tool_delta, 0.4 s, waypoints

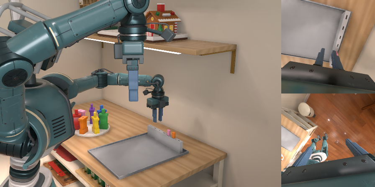R -18 197 703, 0 100 0, 1 0 -100, 110. L 85 578 1465, 0 100 -1, 83 1 55, 24. Base. Camera 737, 0 28 96, 100 1 0

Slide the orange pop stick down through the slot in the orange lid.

R500500500500500500500 L423549538499500497500 B500500500
